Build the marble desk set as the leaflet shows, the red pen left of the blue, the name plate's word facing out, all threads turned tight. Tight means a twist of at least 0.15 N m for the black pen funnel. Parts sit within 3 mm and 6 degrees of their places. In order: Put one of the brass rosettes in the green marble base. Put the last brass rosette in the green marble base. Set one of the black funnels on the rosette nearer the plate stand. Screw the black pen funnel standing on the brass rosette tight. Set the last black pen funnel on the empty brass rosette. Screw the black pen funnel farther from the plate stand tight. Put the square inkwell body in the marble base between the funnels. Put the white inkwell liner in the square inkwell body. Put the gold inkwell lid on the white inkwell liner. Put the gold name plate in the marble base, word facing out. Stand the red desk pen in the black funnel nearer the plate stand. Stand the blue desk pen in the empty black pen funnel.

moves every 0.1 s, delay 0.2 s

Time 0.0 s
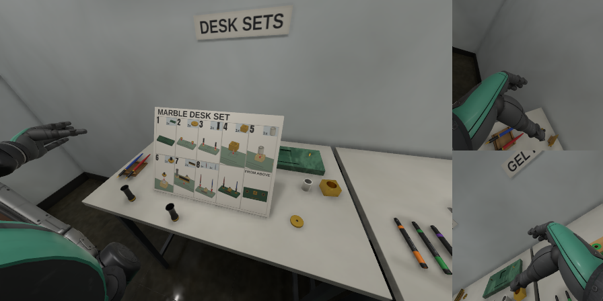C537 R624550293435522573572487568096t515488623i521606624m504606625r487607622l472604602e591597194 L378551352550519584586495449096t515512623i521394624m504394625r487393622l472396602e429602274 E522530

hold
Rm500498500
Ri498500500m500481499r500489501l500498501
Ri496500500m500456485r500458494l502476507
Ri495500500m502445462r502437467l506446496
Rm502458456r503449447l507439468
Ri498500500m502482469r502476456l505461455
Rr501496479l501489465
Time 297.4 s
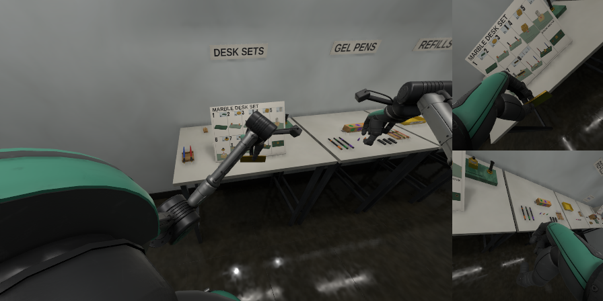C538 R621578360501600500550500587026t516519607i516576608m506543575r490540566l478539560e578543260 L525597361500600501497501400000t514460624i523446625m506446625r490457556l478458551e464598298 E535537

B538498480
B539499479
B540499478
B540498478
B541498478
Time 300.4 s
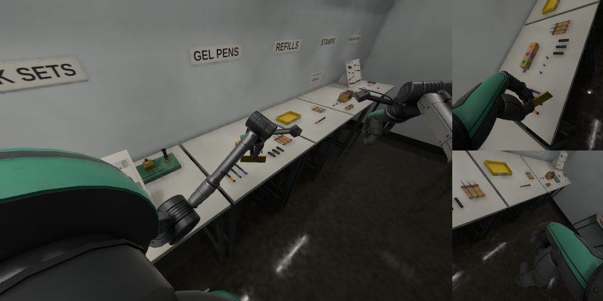C538 R621578360501600500550500587026t516519607i516576608m506543575r490540566l478539560e578543260 L525597361500600500497500400000t515460624i523446625m507446625r490457556l478458551e464598298 E535537

B524499487
B523499488
B521499488
B519500489
B518500490
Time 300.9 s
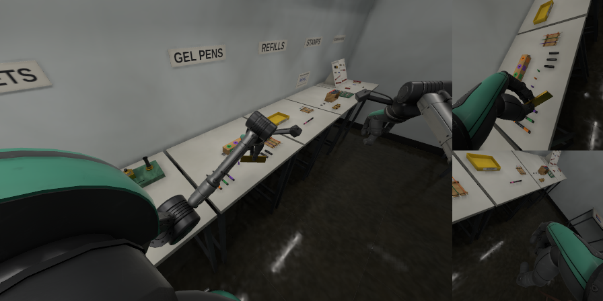C538 R621578360501600500550500587026t516519607i516576608m506543575r490540566l478539560e579543260 L525597361500600500497500400000t515460624i523446625m507446625r490457556l478458551e464598298 E535537

B516500492
B514499493
B511499494
B509500494
B508500495
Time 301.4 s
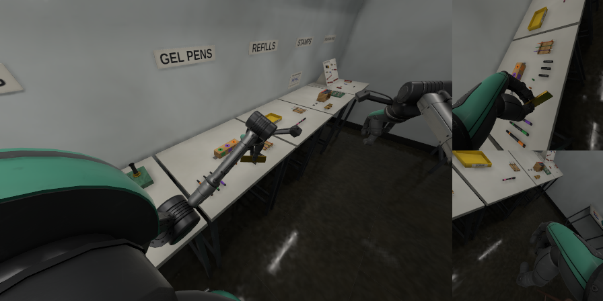C539 R621578360501600500550500587026t516519607i516576608m506543575r490540566l478539560e579543260 L525597360500600500497500400000t515460624i523446625m507446625r490457556l478458551e465598298 E535537

B506500497
B504500499
hold
hold
hold
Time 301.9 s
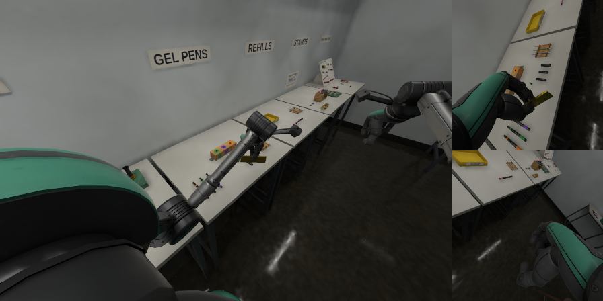C539 R621578360501600500550500587026t516519607i516576608m506543575r490540566l478539560e579543260 L525597361500600500497500400000t515460624i523446625m507446625r490457556l478458551e465598299 E535537

E500502
E500512
E500521
E500520
hold
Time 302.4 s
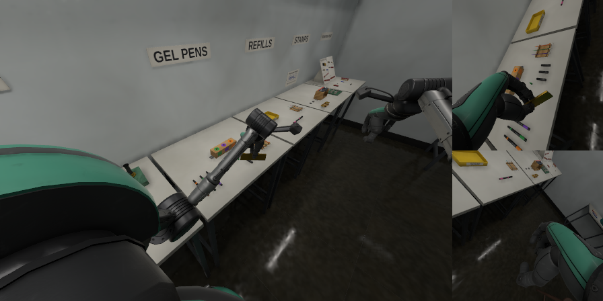C540 R621577360501600500550500587026t516519607i516576608m506543575r490540566l478539560e580543261 L525596361500600501497501400000t515460624i523446625m507446625r490457556l478458551e465598300 E535539

hold
hold
Lt503482493i498509496
hold
hold
L489495505501494498500
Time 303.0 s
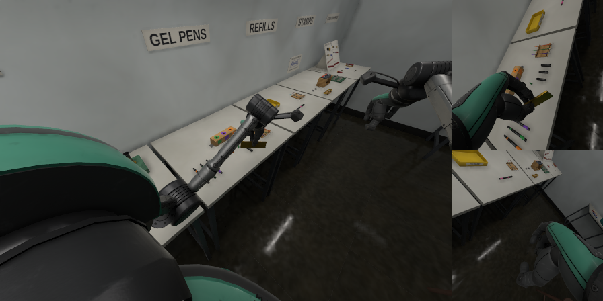C543 R621576361501600500550500587026t516519607i516576608m506543575r490540566l478539560e580542262 L525595361500600501497501400000t515460624i523446625m507446625r490457556l478458551e465596300 E535542

L476490512503488496500
L464486518504482494500
L455483523505477493500
L451482525506475492500
L451482525506474492500
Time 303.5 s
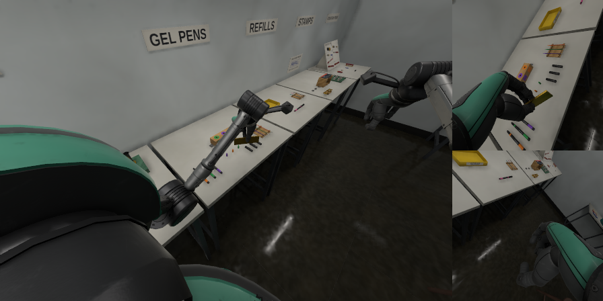C543 R621576361501600500550500587026t516519607i516576608m506543575r490540566l478539560e580542262 L516591366505600504514504401000t515460624i523446625m507446625r490457556l478458551e462597300 E535542

L451481525505474492500
L450480525505474492500e493494509
L450481525506474492500e493493511
L451481524506474492500e495492512
L451482523506474492500
